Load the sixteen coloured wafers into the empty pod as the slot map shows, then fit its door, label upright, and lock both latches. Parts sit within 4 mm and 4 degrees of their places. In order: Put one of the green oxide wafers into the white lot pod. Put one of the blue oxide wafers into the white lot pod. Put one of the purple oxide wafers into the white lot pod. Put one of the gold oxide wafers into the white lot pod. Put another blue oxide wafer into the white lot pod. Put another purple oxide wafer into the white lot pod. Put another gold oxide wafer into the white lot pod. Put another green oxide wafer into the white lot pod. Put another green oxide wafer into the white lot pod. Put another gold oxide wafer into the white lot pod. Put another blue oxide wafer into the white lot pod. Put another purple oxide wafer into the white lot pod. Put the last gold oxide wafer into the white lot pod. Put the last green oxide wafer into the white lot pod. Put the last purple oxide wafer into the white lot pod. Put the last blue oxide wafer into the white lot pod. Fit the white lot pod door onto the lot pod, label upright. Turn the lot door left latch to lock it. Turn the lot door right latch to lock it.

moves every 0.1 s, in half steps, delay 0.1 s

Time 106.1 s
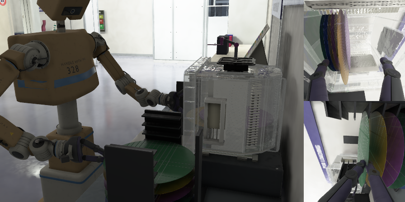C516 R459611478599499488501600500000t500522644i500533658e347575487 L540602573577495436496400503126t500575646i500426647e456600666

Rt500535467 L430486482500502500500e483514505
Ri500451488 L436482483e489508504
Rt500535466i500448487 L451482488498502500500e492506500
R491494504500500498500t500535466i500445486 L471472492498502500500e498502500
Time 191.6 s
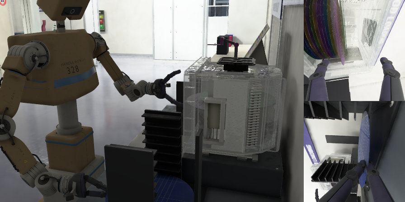C516 R458644478599497488503600500000t500523643i500534658e358600505 L524581570574481435485402513126t500575646i500426647e455602668

R465476509499496494500t500535466i500442484 L498460508490502490500
R453480511499494494500i500439482 L509466504491502492500
R443488511499492496500t500535465i500436481 L526480495
R433492509500488498500t500535464i500435480 L543492488
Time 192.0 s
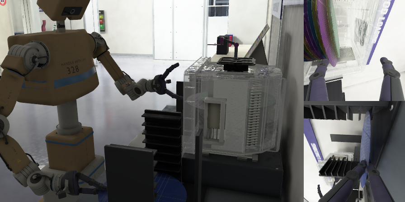C516 R449641479600495492505600500000t500524642i500536658e351597504 L526575570572474435481403517126t500575646i500426647e457600667

R423494507500482498500t500535463i500435479 L557498483
R417496507498478498500i500434478 L559498483
R415496507498474498500t500536462 L548496487
R421494506498470498500 L530496494500500500500
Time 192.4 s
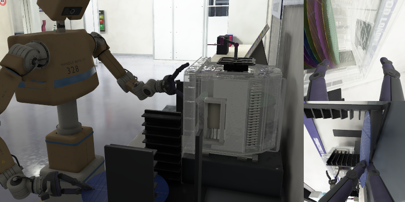C516 R433641480600495506505600500000t500524642i500535658e345594503 L537575566572474435481403518126t500575646i500426647e461595661

R431494510500468498500t500536461 L513496499
R439494516500468498500t500536460 L497500504502500502500t500490500i500510500
R450490524500468498500t500537459 L480504510505502507500t500488500i500512500
R456484534500468498500 L459510518507506514500t500489500i500511500
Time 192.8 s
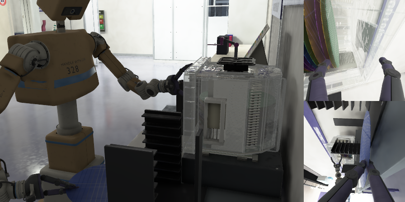C516 R421641483596495527504600501000t500524642i500535658e344595504 L538576566572476435483403517115t500566647i500435647e462595662

R464474546500468498500 L437518526510508520500t500492499i500510499
R475466554500468498500 L426522530511510525500t500494500i500511500
R485456564500468498500 L421528535514512531500t500495500i500511500
R496450569500472498500 L429528538514512533500t500494500i500512500
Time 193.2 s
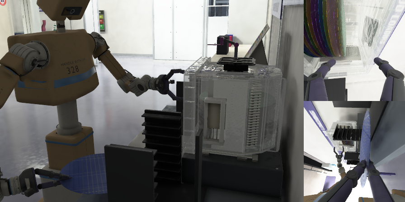C516 R415635494588495547504600503000t500524642i500535658e341589500 L524581571570494429501400509093t500557646i500447647e459600674

R507444573500474498500 L436532542513514535500t500493500i500511500e490512557
R518444573500478498500 L446534544513514535500t500492500i500511500e497504555
R527446575500480498500 L454534546515514536500t500492500i500512500e505494554
R532448574500484498500 L458534544515512536500t500492500i500512500
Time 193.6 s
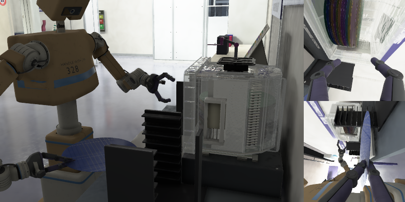C516 R419624511578495562504600503000t500524642i500535658e342575490 L511590580560521423528404497067t500547646i500463647e458601685

R538446571500488498500 L460536547513512537500t500492500i500512500
R542448566498490498500 L462536545513512537500t500492500i500512500
R546444565498492498500 L462536547515514538500t500489500i500506500
R549444561500492500500 L465538550515512538500t500488500i500505500
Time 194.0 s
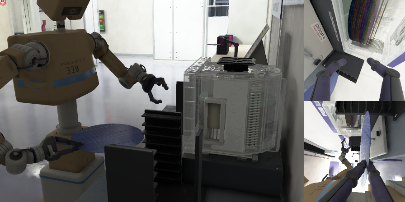C516 R426615522575494566504600504000t500524642i500535658e346564483 L504597587549538421547413487047t500537646i500474647e461597694

R553444560500494500500 L468538557516510540500t500488500
R556446556 L469538563518508541500t500496499i500509498
R557446553 L475538572521504539500t500497500i500501500
R561446551 L479536581523500537500t500497500i500499500e533444539
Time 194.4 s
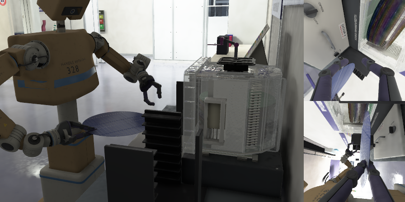C516 R437605533573495568504600504000t500524642i500535658e349561481 L497605600533557425567430476031t500528646i500479646e467589701

R563446552 L487534593525496536500t500497500e534428554
R564450548500504500500 L492534598526492534500e530416561
R568452547500508500500 L494532601526492532500e522414562
R570454545498510500500 L494532601526492532500e513418554
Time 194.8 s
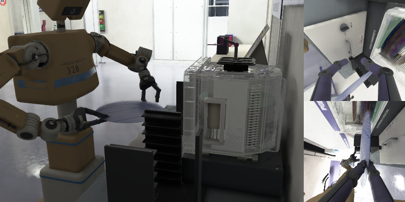C516 R450595543575495566504600504000t500524642i500535658e353565481 L495613619521575437582451469031t500525646i500476647e472574713

R573458544498512498500 L495528595525490530500e505432544
R575466544500516498500 L497524583521492525500e504440531
R577474544500522500500 L497518563516494520500e502458521
R570482539500524500500 L497512542512496513500
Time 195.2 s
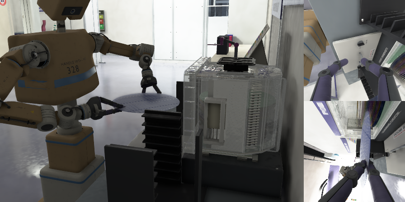C516 R468589552583495556504600503000t500524642i500535658e361576485 L494620637510586451591472469032t500525646i500476647e472563721

R555488530500522500500
R535494519500516500500 L497500505
R516496510
hold
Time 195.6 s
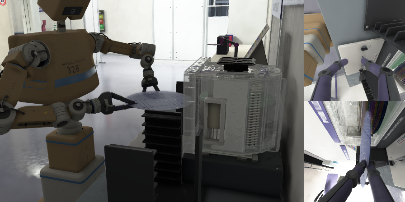C516 R474588556587495549504600503000t500524642i500535658e367585490 L494620638509587452591473469032t500525646i500476647e472562722

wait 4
R498496500 L498498500
R496498499500502498500
L496498499
R498498500500500498500
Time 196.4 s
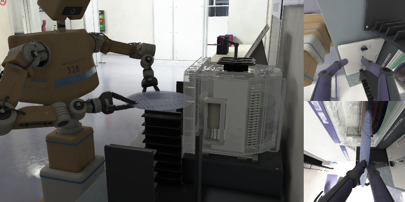C516 R474588555588495548504600503000t500524642i500535658e366585490 L494620638509587452591473469032t500525646i500476647e472562722

hold
hold
R505496503500504498500
R514496509500508498500
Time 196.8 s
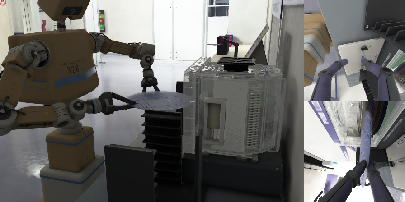C516 R474588555588495548505600503000t500524642i500535658e367586490 L494620638509587452591474469032t500525646i500476647e472562722

R522496513500512498500
R526496513500514498500
R533496517500520498500
R543496521500524498500
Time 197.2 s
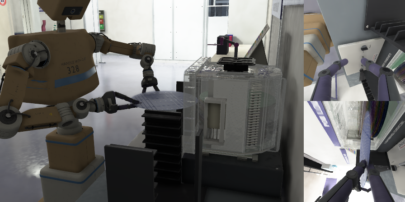C516 R480588557591494540506600502000t500524642i500535658e371593496 L494620638509587452591474469032t500525646i500476647e472562722

R549496522500528498500
R553496521500530498500
R553496519500530500500
R558496516500530500500
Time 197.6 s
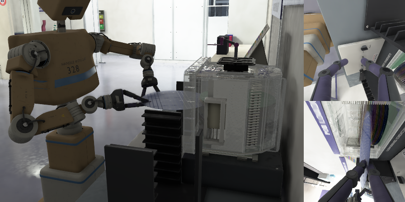C516 R491588561597493522507600501000t500524642i500535658e381605513 L494620638509587452591473469032t500525646i500476647e472562722

R563494509502526500500
R567492500500522498500
R568494489500514498500
R563494482
